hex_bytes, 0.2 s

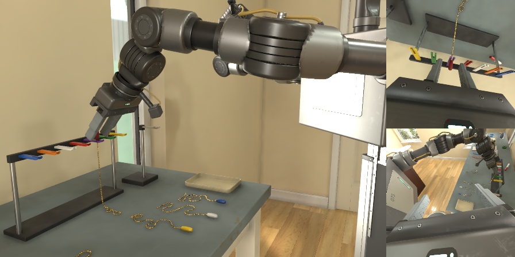R 134 -90 1058, -5 45 -89, -100 -6 3, 110. L -222 143 765, -56 79 25, -43 -2 -90, 40. Camera 333, 0 18 98, 100 1 0

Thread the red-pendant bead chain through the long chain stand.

8008008008008008000007FF8027D6800800800A1F
